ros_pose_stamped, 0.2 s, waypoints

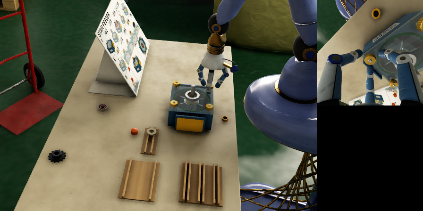R 363 -7 97, 0 0 -100, 83 56 0, 41, tips 0 -29 147, 25 15 147, -25 14 146. Base. Camera 187 1270 980, 22 -76 -61, -95 -31 4
pose: {position: {x: 0.3635, y: -0.0072, z: 0.0975}, orientation: {x: -0.468, y: -0.884, z: 0.000, w: 0.001}}
gripper: {position: 0.0410}
thumb: {thumb_x: 0.0000, thumb_y: -0.0285, thumb_z: 0.1470}
index: {index_x: 0.0248, index_y: 0.0147, index_z: 0.1468}
middle: {middle_x: -0.0245, middle_y: 0.0141, middle_z: 0.1464}
base: {forward: 0.0000, left: 0.0000, turn_left: 0.000}

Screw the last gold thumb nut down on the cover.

pose: {position: {x: 0.3636, y: -0.0069, z: 0.0972}, orientation: {x: -0.218, y: -0.976, z: 0.000, w: 0.001}}
gripper: {position: 0.0411}
index: {index_x: 0.0246, index_y: 0.0147, index_z: 0.1469}
middle: {middle_x: -0.0243, middle_y: 0.0141, middle_z: 0.1465}
